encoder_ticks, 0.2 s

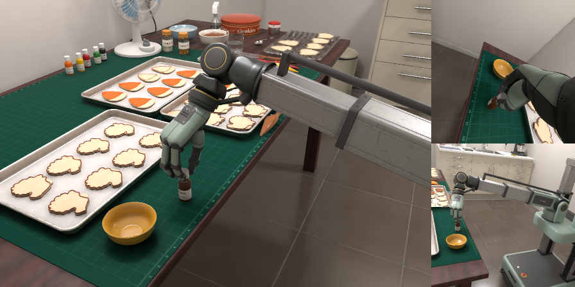R joints 7 100 161 151 38 -90 -73, 770 30 75, 0 4 -100, 35 93 3, 12, tips 15 34 124, 24 61 125, 6 62 125, -10 41 60. Torso joints 393. Camera 407 583 535, 40 -76 -51, -88 -47 0
2129,3184,161,151,2478,1024,1220,12,15,34,124,24,61,125,6,62,125,-10,41,60,393

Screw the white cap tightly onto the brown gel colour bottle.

2117,3184,139,129,2412,1166,1424,0,17,52,117,22,54,123,5,54,121,-10,42,58,393
